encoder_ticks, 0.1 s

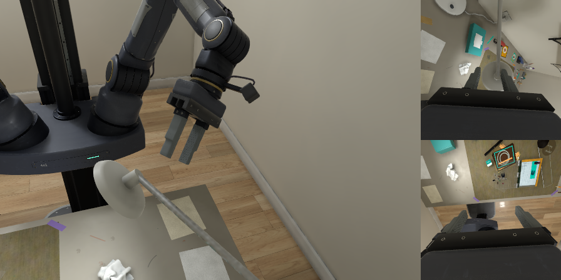R joints -23 11 -5 79 -18 96 17, 420 -201 445, 0 0 -100, 0 -100 0, 110. L joints 3 18 -2 79 21 59 10, 572 211 410, 44 -53 -72, 28 -69 67, 46. Torso joints 518. Camera 1002 82 786, -73 32 -61, 35 93 7
1788,2175,1989,2948,1842,3137,2239,110,2078,2251,2020,2951,2283,2714,2159,46,518

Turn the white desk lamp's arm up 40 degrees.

1788,2176,1989,2948,1842,3137,2239,110,2124,2256,2045,2999,2400,2614,2103,46,518
